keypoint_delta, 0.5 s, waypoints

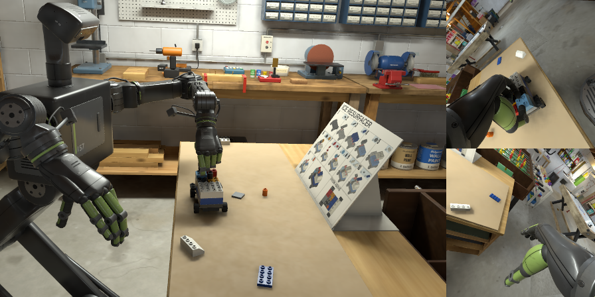R -213 375 623, 0 100 0, 97 0 -24, 96, tips 15 -12 123, 21 106 124, 4 106 125, -13 107 122, -28 104 102. L -40 475 1112, 1 100 0, -14 0 99, 8, tips 18 -31 106, 18 -62 108, 6 -45 63, -11 -43 56, -22 -42 51. Base. Camera 563, 2 33 94, 100 -5 0

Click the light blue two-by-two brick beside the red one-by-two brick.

R499500500500500500500499500 L499515501500500493498501508t500494497i502509496m500500501r500500500l500500500 B500500500
